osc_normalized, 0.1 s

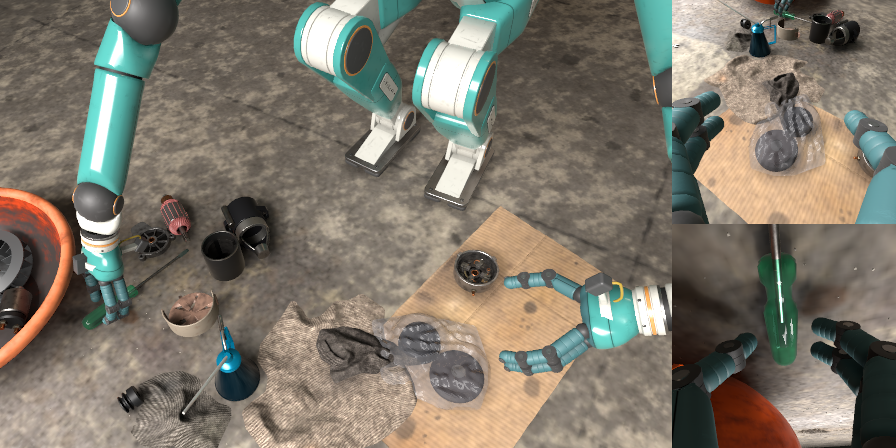R 670 -321 29, 37 -6 -93, 19 98 2, 46, tips 0 -32 146, 12 31 146, -12 31 146. L 423 329 207, 30 -83 -47, -94 -34 -1, 106, tips 0 62 145, 12 -61 147, -12 -61 147. Camera 828 325 846, -51 -36 -78, -54 84 -4

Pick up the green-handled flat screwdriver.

[-0.003, 0.002, -0.009, 0.000, 0.000, 0.000, 0.27, 0.000, 0.000, 0.000, 0.000, 0.000, 0.000, 0.000, 0.000, 0.000, 0.000, 0.000, 0.000, 0.000, 0.000, 0.000, -0.68, 0.000, 0.000, 0.000, 0.000, 0.000, 0.000, 0.000, 0.000, 0.000]
